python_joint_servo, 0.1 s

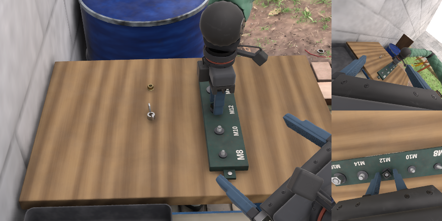R joints 114 64 -120 121 95 -78 61, 647 -338 888, 0 0 -100, 12 99 0, 34. L joints 49 29 -24 119 -94 64 11, 726 32 1135, 26 -94 -23, -86 -33 40, 110. Torso joints 559. Camera 931 389 1575, -16 -72 -68, -97 24 -1
right.servo_j([1.996, 1.111, -2.090, 2.116, 1.658, -1.357, 1.068])
right.gripper.move(0.034)
left.servo_j([0.847, 0.505, -0.419, 2.069, -1.640, 1.123, 0.199])
left.gripper.move(0.110)
torso.move(0.559)

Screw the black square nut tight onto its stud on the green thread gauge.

right.servo_j([1.985, 1.113, -2.076, 2.115, 1.658, -1.365, 0.587])
